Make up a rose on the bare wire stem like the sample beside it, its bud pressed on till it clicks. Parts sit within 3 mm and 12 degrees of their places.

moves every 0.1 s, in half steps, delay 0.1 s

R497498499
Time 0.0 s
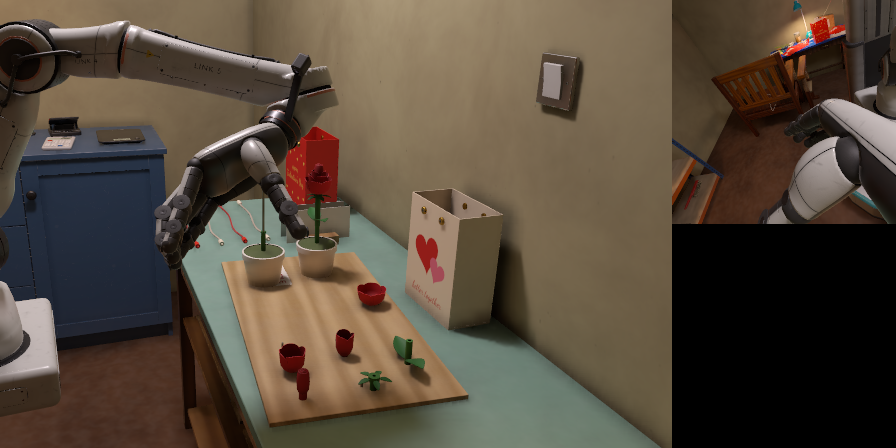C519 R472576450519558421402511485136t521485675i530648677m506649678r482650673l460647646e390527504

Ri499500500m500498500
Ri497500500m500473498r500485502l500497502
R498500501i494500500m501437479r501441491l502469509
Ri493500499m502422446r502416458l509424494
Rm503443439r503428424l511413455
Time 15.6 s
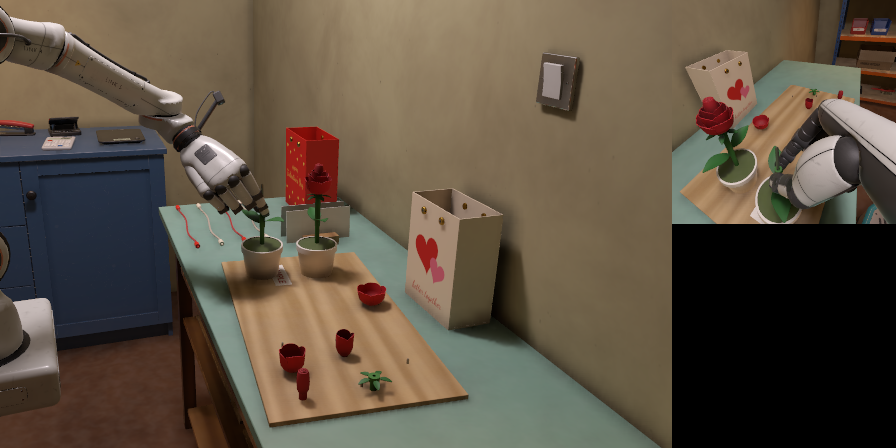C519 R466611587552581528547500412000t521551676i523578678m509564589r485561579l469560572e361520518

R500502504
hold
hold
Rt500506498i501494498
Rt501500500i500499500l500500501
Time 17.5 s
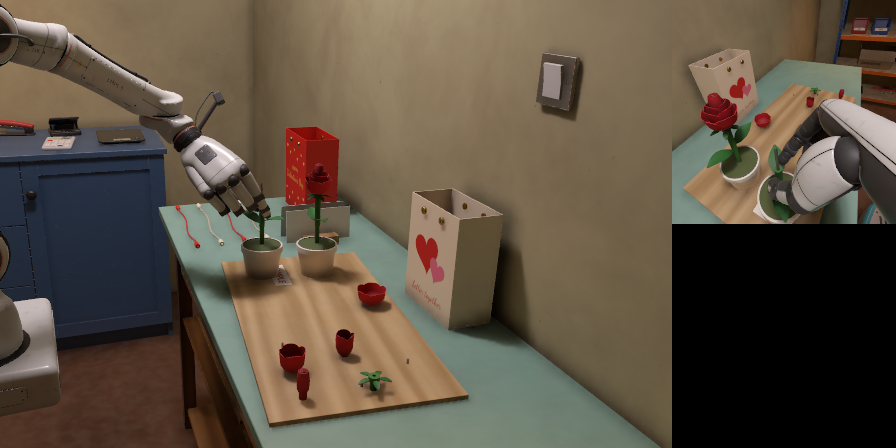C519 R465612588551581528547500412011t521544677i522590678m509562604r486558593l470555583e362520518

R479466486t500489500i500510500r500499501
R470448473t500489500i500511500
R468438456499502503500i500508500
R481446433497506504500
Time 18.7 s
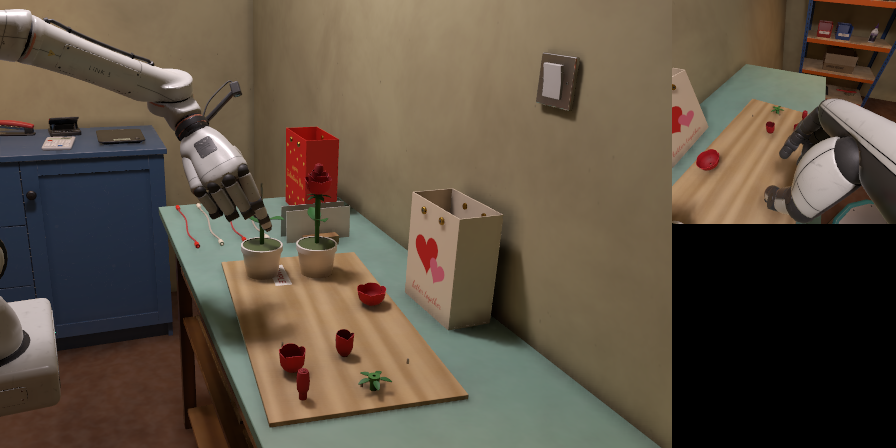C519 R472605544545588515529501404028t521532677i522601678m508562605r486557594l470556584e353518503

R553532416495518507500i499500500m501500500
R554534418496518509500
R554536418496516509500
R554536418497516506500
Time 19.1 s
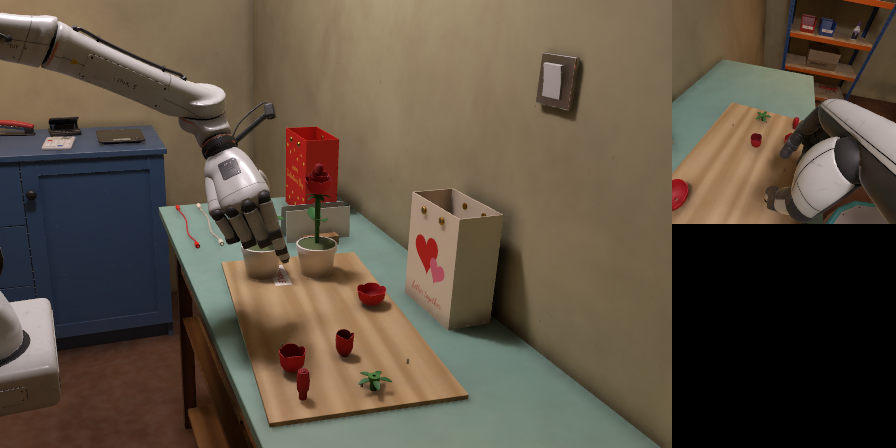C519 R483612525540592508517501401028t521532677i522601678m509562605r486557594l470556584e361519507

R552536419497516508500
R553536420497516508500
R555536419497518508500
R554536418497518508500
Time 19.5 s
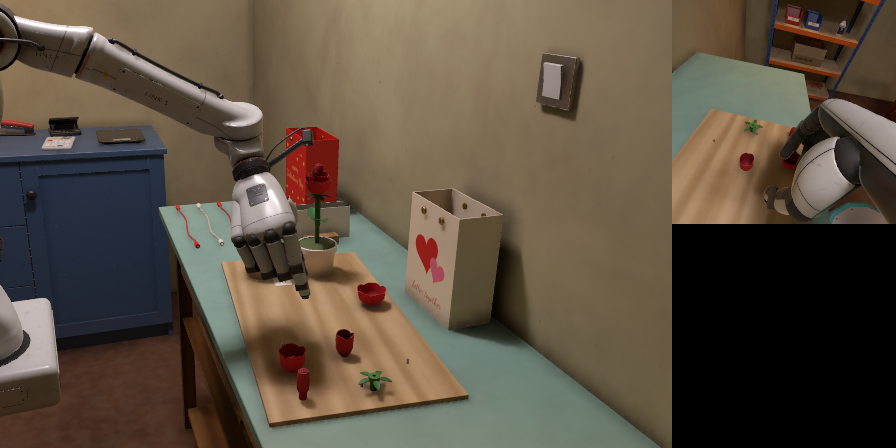C519 R494621507533594503505501400028t521532677i522601678m509562605r486557594l470556584e375521509

R552536419497516508500
R551534417497516508500
R553532416497516508500
R544528425498514505500
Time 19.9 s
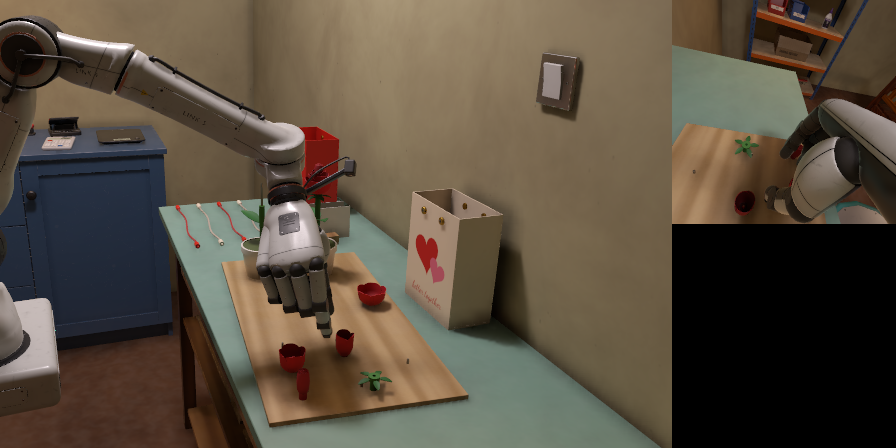C519 R505628489526597499493501400028t521532677i522601678m509562605r486557594l470556584e391527508

R533522438499512503500
R520510460499508503500
R509502482
hold
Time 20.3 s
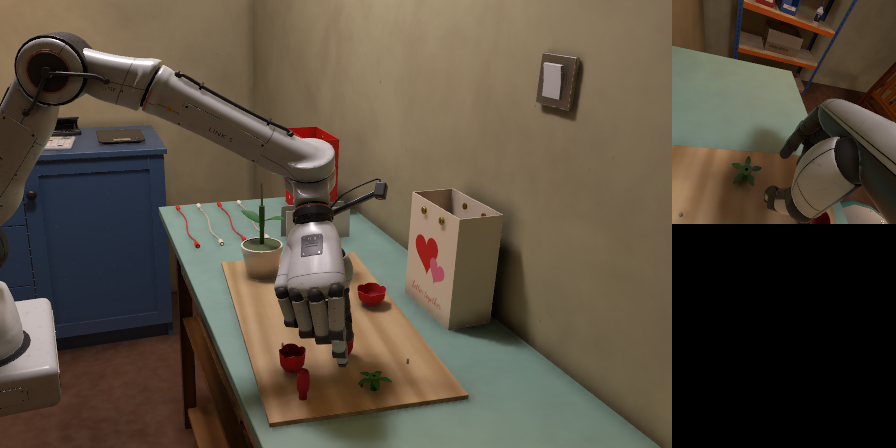C519 R510632480523597498487501401028t521532677i522601678m509562605r486557594l470556584e398531506

hold
hold
hold
hold
R496498502
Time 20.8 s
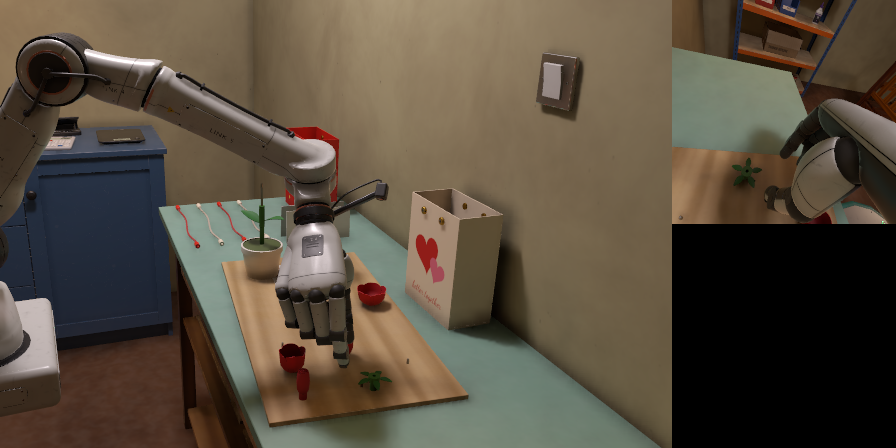C519 R510632479523597497487500401028t521532677i522601678m509562605r486557594l470556584e398531507

hold
hold
hold
R519506497
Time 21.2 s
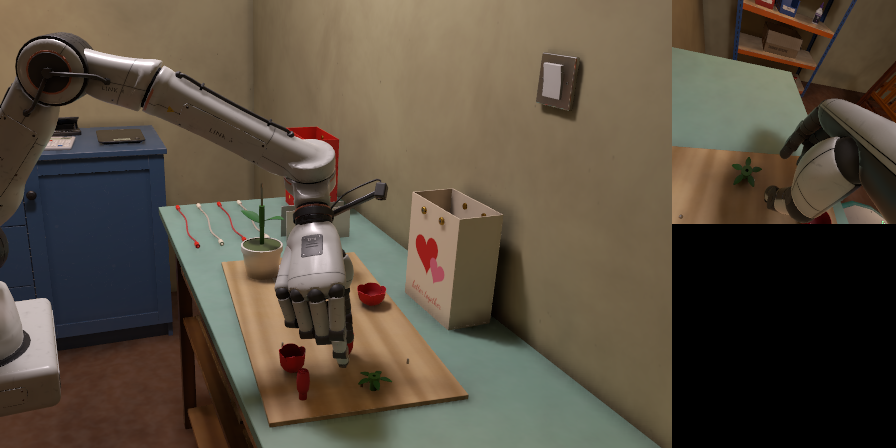C519 R510632480523597497487500401028t521532677i522601678m509562605r486557594l470556584e398531507

R539514493
R545528492
R539536493499500498500
R523538497
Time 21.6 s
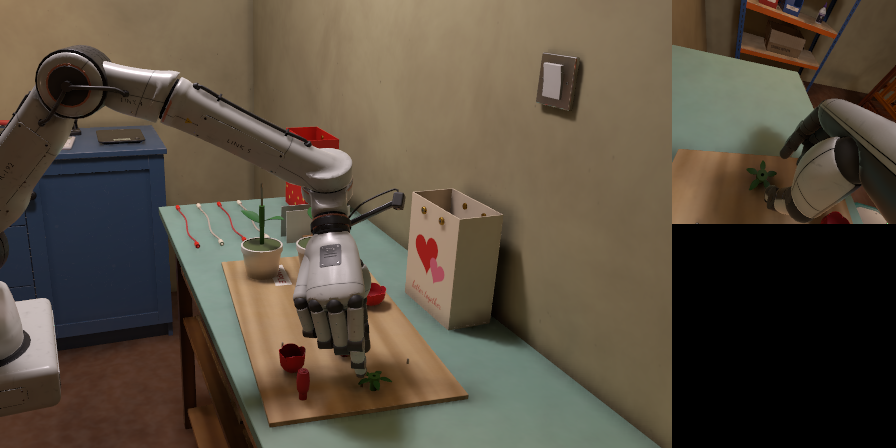C519 R519638478523597497487500401028t521532677i522601678m509562605r486557594l470556584e407537507

R506532499t501503500i500496500
R498526501t501505500i500494500
R498520501t500505500i500494500
R498508501t500504500i500494500
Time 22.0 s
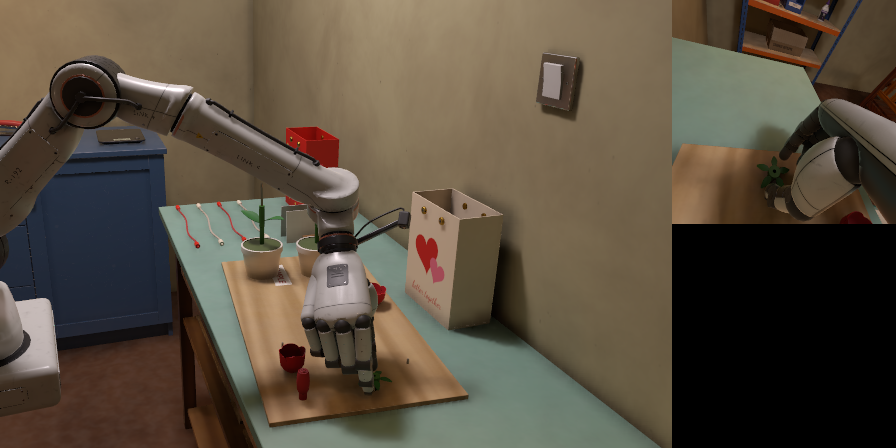C519 R520644478524597497487500401022t522536677i522596678m509562605r486557594l470556584e410540507

Rt500504500i500494500
R497498499t500504500i500494500
Rt500504500i500493500
Rt499504500i500493500
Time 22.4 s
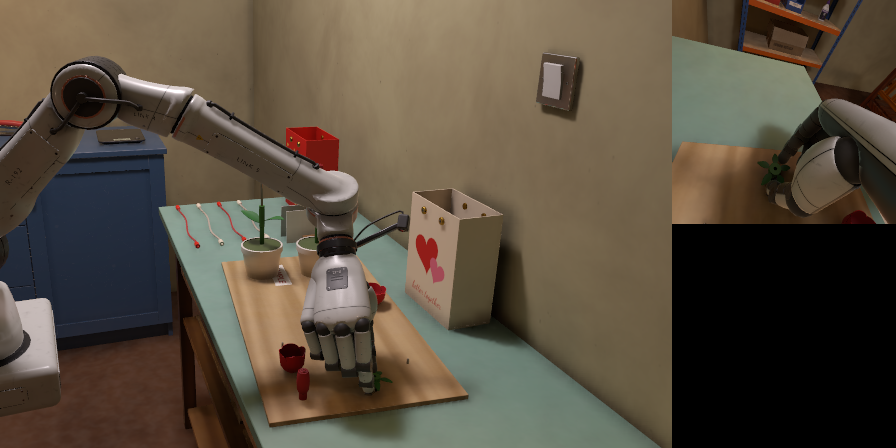C519 R520644478524597497487500401014t522540677i522590679m509562605r486557594l470556584e410540507

Rt500504500i501493500
Rt500502499i500496498
Rt501505499i501494498m500500496r500501496l500500497
Rt501506498r500500496l500500496
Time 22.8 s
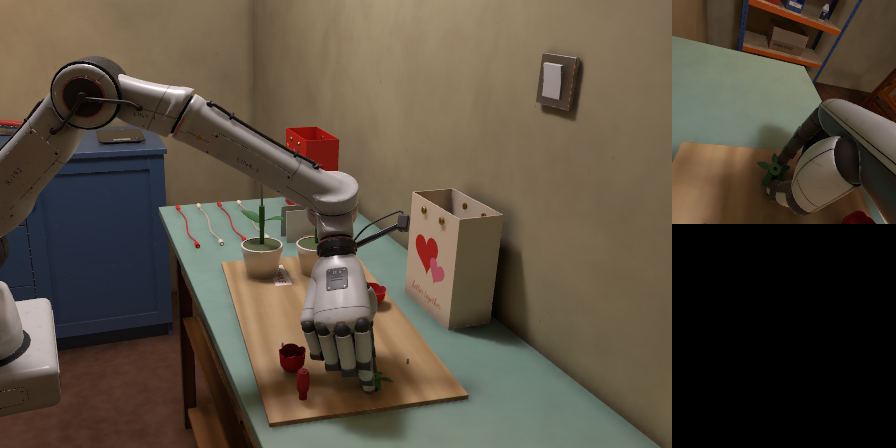C519 R520644478524597497487500401012t521540677i522586678m509562605r486557593l470556584e410540507

Rt501508498i501495499m500500495r500500496
Rm500500495r500500496l501501496
hold
R498494501t500506499i500494498m500500496r500501496l501501497
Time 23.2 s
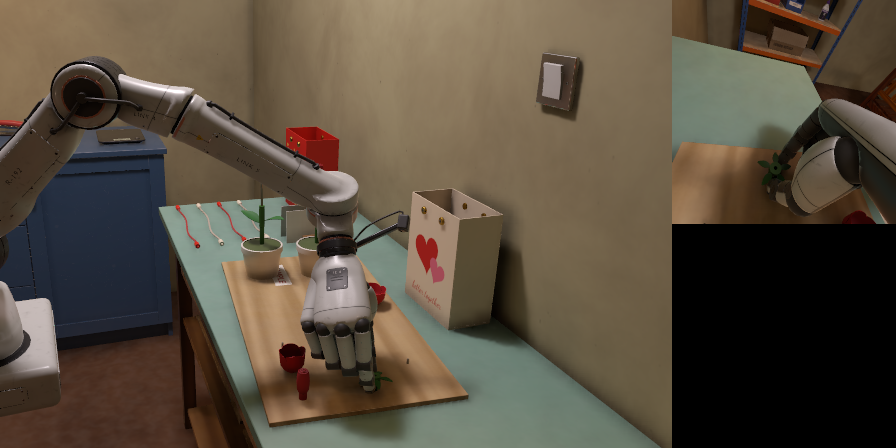C519 R520644478524597497487500401011t522542676i522586678m509563598r486557587l470557579e410540507

R497480499m500500496l500501497
R497460499
R494440505500494500500i501495499r499502498
R490428515500488500500
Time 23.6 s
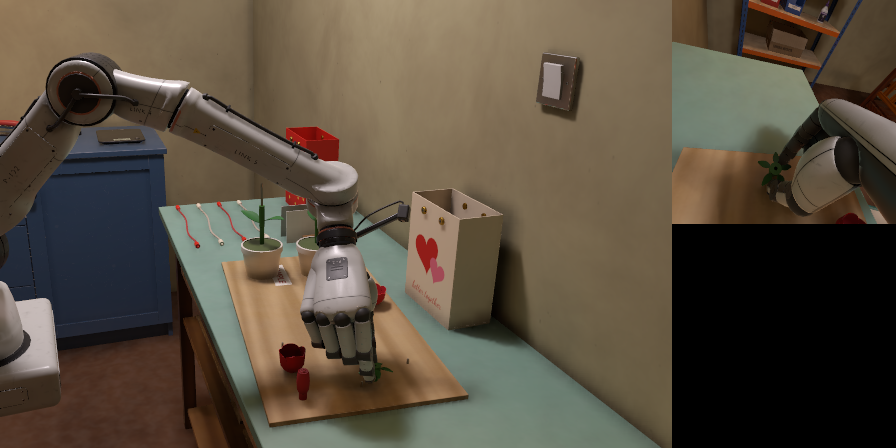C519 R519637479524597497489500401010t521542677i522585678m509563595r486558584l470558576e406537507

R480422531500480500500
R470422550500472500500
R463428562503468501500
R460438571503464501500
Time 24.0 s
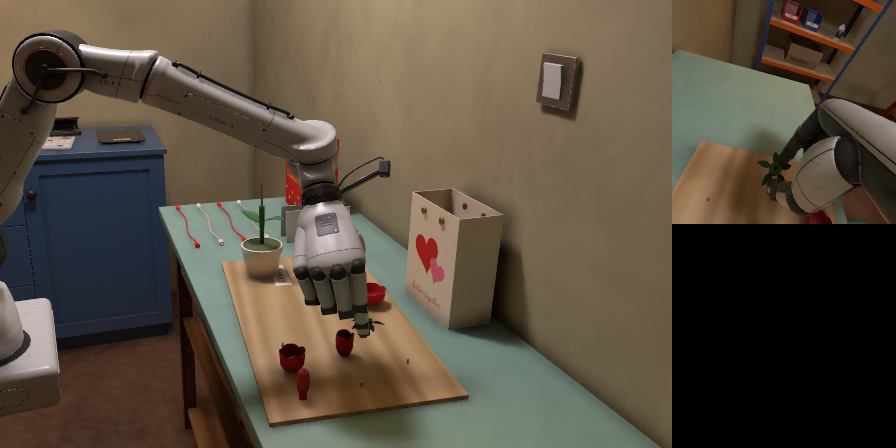C519 R514620489524597503509501400010t521542677i523585678m509563594r486559584l469558576e392528508

R460448571501462502500
R458456571503464501500
R458460571503464501500
R458464571503464501500
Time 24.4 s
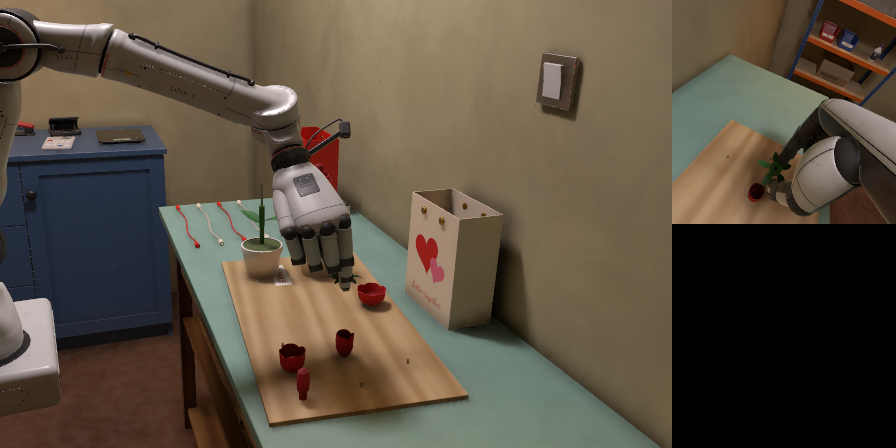C519 R506610506522597510536501407010t521542677i523585678m509563594r486559584l469558576e377522508

R458468574503464501500
R459470573503464501500
R459470573504462503500
R460472571504464503500
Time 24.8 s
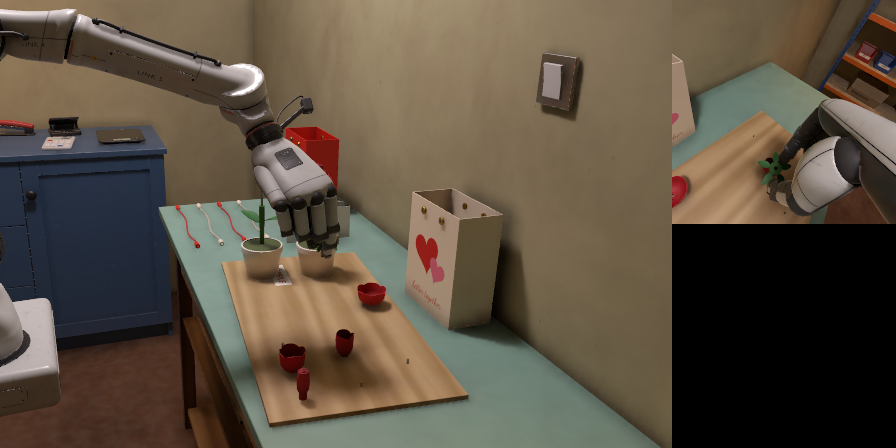C519 R497603523517597516561502421010t521542677i523585678m509563594r486559584l469558576e364519506

R461474572503464501500t502506499
R460474575501462502500
R461476572502462504500
R461476572504464503500
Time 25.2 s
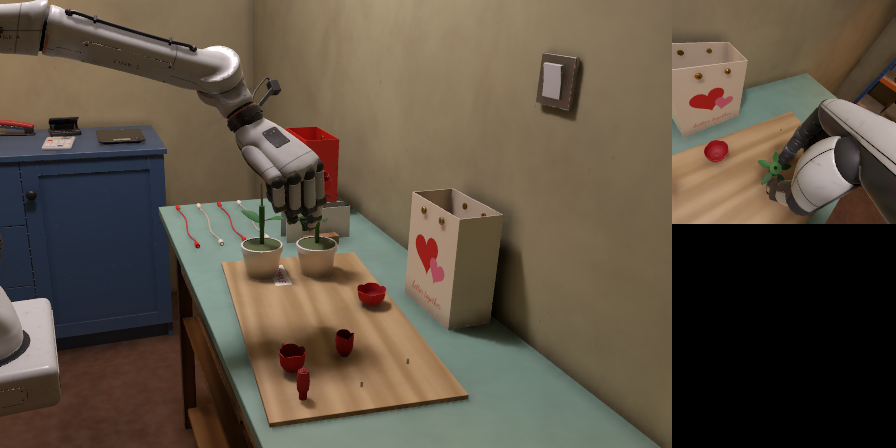C519 R488598540511597520580503441010t522542677i523585678m509563594r486559584l469558576e356518504

R461476572504464503500
R461474572504462503500
R462474574504462503500
R464474573503464501500
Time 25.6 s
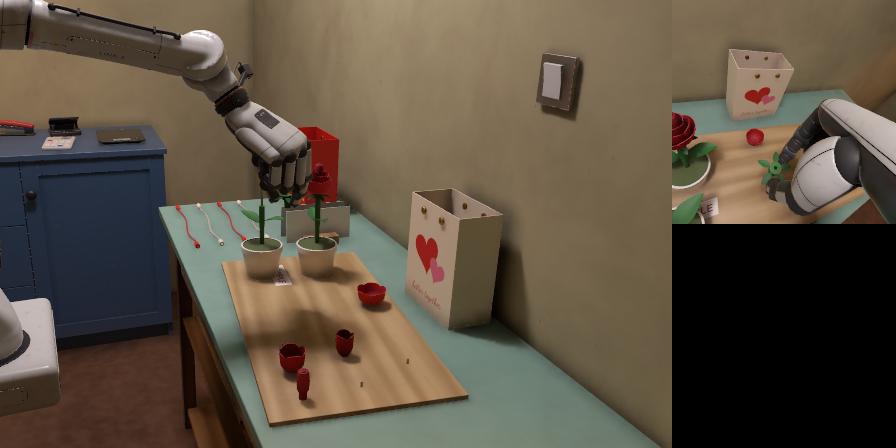C519 R479593556504597523594504465010t523542677i523585678m509563594r486559584l469558576e352518502

R463472571501464502500
R464472569502464504500
R472474558504470503500
R479478542504478503500
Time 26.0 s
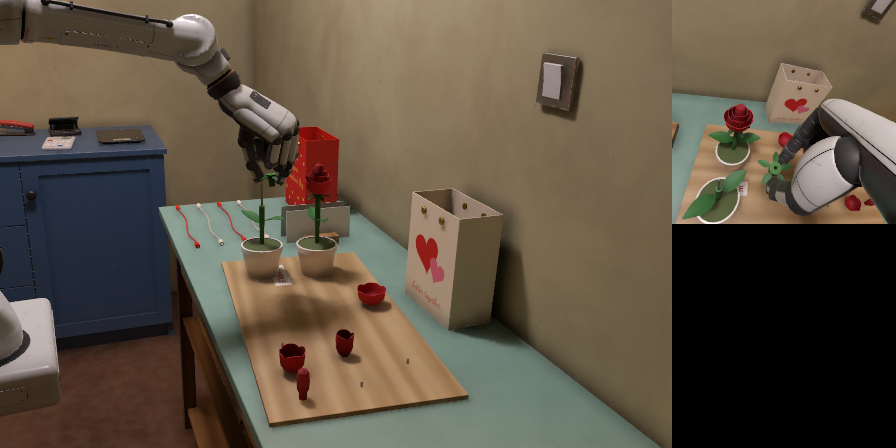C519 R472587571497597523599505490010t523542677i523585678m509563594r486559584l469558576e351518502

R489486522503488501500
hold
hold
hold
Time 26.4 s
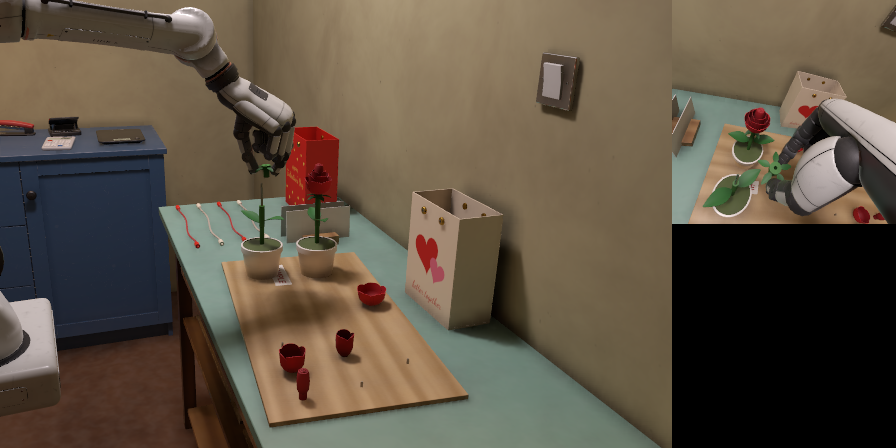C519 R470585574496597523600505496010t523542677i523585678m509563594r486559584l469558576e351518502

hold
hold
R492500520501500502500
R486500541500500504500
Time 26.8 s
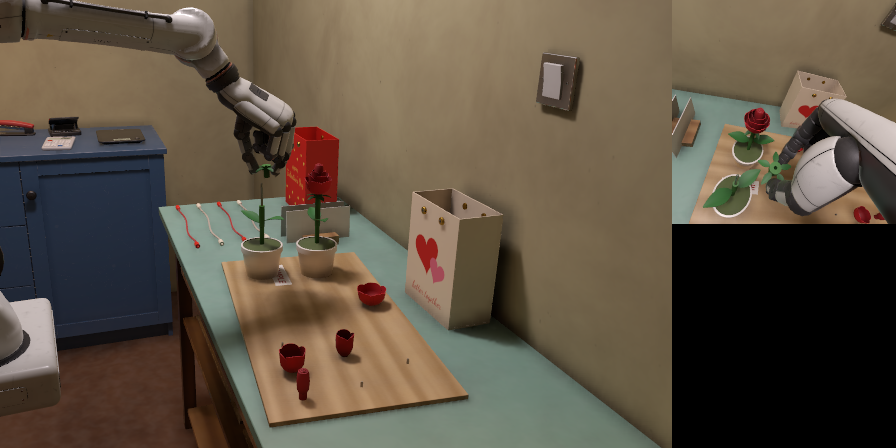C519 R470585576495597524600506496010t523542677i523585678m509563594r486559584l469558576e352518502

R484504547498500505500
R486508541500500504500
R489512531
R493516517
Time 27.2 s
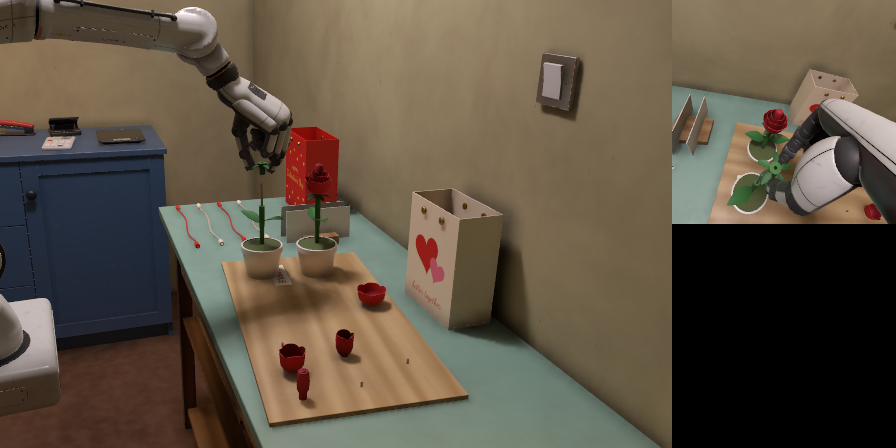C519 R467587585492597523599509495010t523542677i523585678m509563594r486559584l469558576e355518505

R496518509
R499518503
R499516498
R500516496
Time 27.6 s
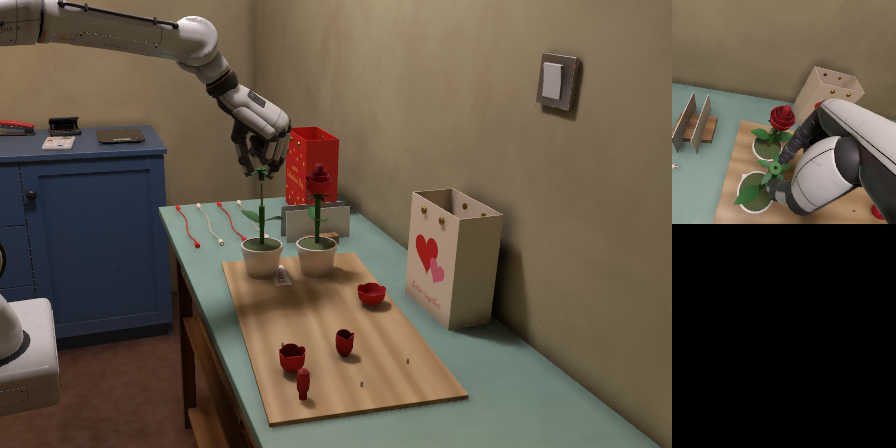C519 R467592587492597523599509496010t523542677i523585678m509563594r486559584l469558576e356518505

R501518497
R499522498
R499532498
R499542498
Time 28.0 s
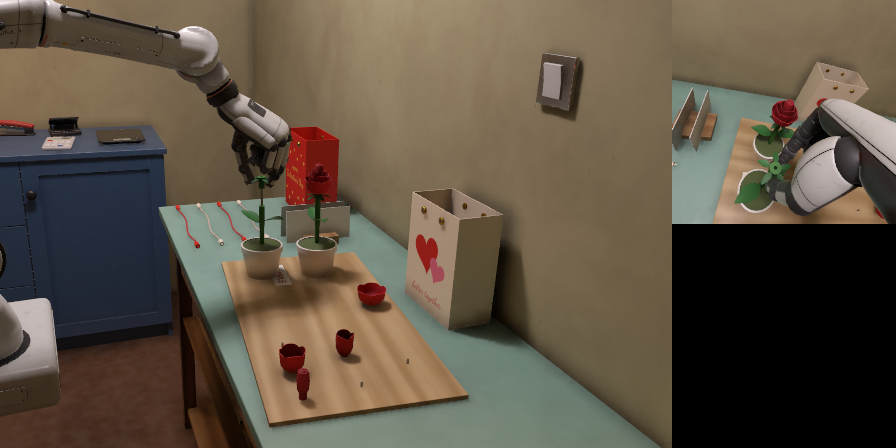C519 R467597587492597523599509496010t523542677i523585678m509563594r486559584l469558576e356518506

R499540498500500500500
R499532498t499506499i500496499
R499514498
hold
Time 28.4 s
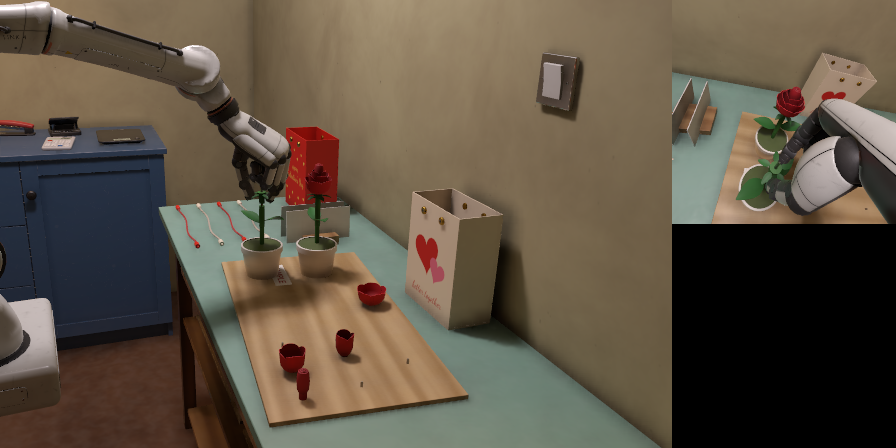C519 R467604587492597523599509496010t522542677i522585678m509563594r486559584l469558576e358518507

R498498496
hold
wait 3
R500498496
hold
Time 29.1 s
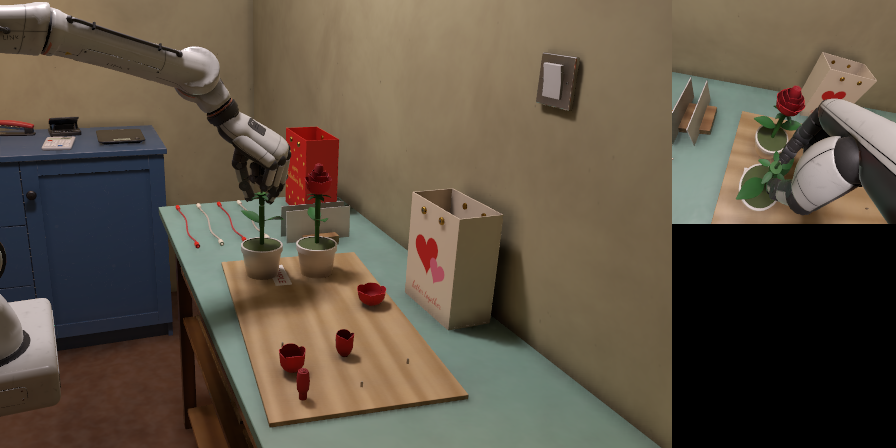C519 R467604587492597523599509496010t522543677i522585678m509563594r486559584l469558576e357518506

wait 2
R499500498t500503499i500498499
R499502498t500499500i500499500
Ri500501500
Rt500498500i500502500
